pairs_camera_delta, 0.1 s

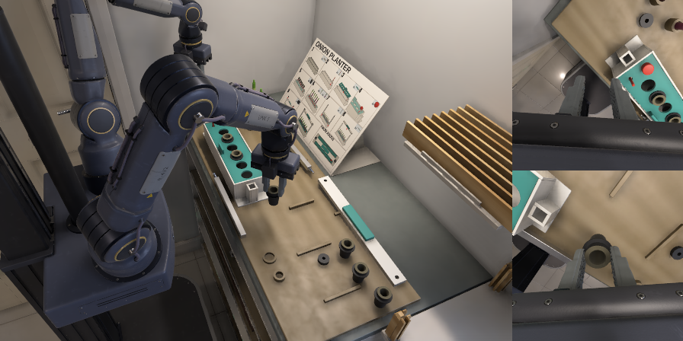R 46 48 988, 0 73 68, 91 29 -31, 31. L -199 -301 1249, -1 73 69, 91 28 -29, 32. Base. Camera 854, 0 -73 -69

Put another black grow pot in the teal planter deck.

R: position x=-28 y=-38 z=+30 rotation rx=+0.4 ry=-3.5 rz=-3.4 grip=-29 | L: position x=+0 y=+0 z=+0 | base forward=+0 left=+0 turn_left=+0.0
